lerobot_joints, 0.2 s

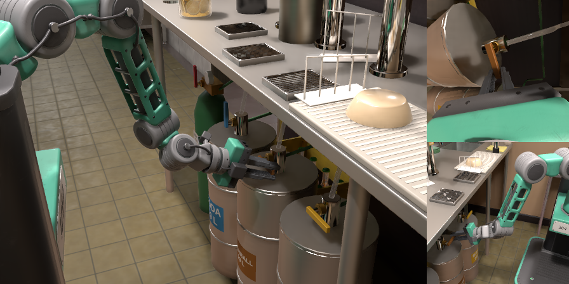R joints 52 60 19 89 41 -43 138, 292 -584 548, 10 -91 -40, -1 -40 91, 18. Torso joints 331. Camera -680 -205 1174, 86 -20 -46, -24 -97 -3
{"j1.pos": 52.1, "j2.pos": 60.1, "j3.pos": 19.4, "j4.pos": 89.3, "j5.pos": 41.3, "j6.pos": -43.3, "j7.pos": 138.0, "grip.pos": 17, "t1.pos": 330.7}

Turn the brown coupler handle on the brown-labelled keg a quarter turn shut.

{"j1.pos": 53.1, "j2.pos": 59.5, "j3.pos": 18.8, "j4.pos": 89.9, "j5.pos": 38.4, "j6.pos": -43.1, "j7.pos": 134.1, "grip.pos": 48, "t1.pos": 329.9}
